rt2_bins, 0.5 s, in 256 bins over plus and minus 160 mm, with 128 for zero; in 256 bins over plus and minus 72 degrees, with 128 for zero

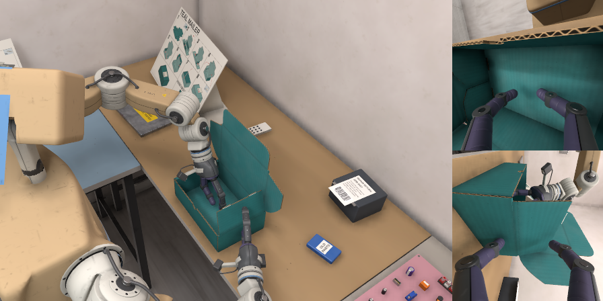R 439 -154 97, 58 81 -2, -2 4 100, 76, tips 0 -48 146, 0 45 147. L 457 -10 28, -1 -46 -89, 6 88 -46, 32, tips 0 23 145, 0 -25 147. Base. Camera -59 -659 1019, 47 56 -68, 78 -62 3

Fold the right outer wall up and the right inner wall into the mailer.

0 130 142 118 92 135 131 156 128 141 127 128 111 126 128 128 128 128 128 128 160 128 128 128 128 128 128 128 128 128
